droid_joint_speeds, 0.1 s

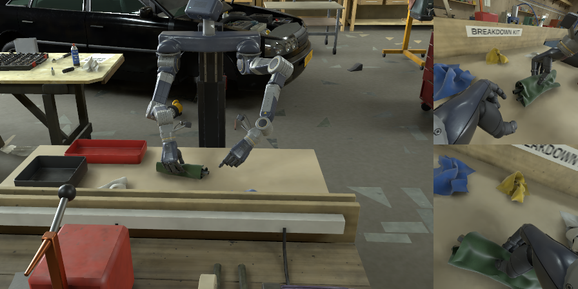R joints 6 56 -29 50 29 -76 30, 660 -86 857, -23 32 -92, 96 -10 -27, 10, tips 18 23 125, 21 49 125, 4 48 126, -13 50 121, -27 49 109. L joints 26 96 -144 60 33 33 125, 616 97 878, -20 -64 -74, -95 30 0, 35, tips 15 -12 124, 15 -81 125, 6 -43 74, -10 -40 66, -21 -39 60. Torso joints 560. Base. Camera 2276 159 1744, -90 -5 -43, -5 100 -1

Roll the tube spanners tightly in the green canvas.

[0.00, -0.02, 0.00, 0.02, -0.01, 0.00, 0.01, 1.00, 0.000, 0.000, 0.000, 0.000, 0.000, 0.000, 0.000, 0.000, 0.000, 0.000, 0.000, 0.000, 0.000, 0.000, 0.000, -0.09, -0.16, 0.10, -0.14, -0.14, -0.09, 0.10, 0.63, 0.000, 0.000, 0.000, 0.000, 0.000, 0.000, 0.000, 0.000, 0.000, 0.000, 0.000, 0.000, 0.000, 0.000, 0.000, 0.008, 0.000, 0.000, 0.00]
